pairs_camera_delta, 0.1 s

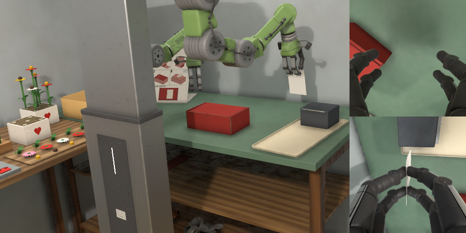R 496 -184 1863, 29 82 49, -60 55 -57, 0, tips 18 -6 146, 18 4 146, -18 3 146, -18 -7 145. L 97 -141 2119, 9 98 18, 1 -18 98, 90, tips 18 53 147, 18 -53 147, -18 -53 147, -18 53 147. Base. Camera 629, -9 -95 -29

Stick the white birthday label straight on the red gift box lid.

R: position x=-52 y=+6 z=+8 rotation rx=+1.1 ry=-0.3 rz=-1.1 grip=+1 thumb thumb_x=+0 thumb_y=+26 thumb_z=-18 index index_x=+0 index_y=-38 index_z=-28 middle middle_x=+0 middle_y=-37 middle_z=-28 ring ring_x=+0 ring_y=+36 ring_z=-26 | L: position x=+0 y=+0 z=+0 rotation rx=+0.1 ry=+0.0 rz=+0.0 grip=-1 thumb thumb_x=+0 thumb_y=+0 thumb_z=+0 index index_x=+0 index_y=+0 index_z=+0 middle middle_x=+0 middle_y=+0 middle_z=+0 ring ring_x=+0 ring_y=+0 ring_z=+0 | base forward=+0 left=+0 turn_left=+0.0
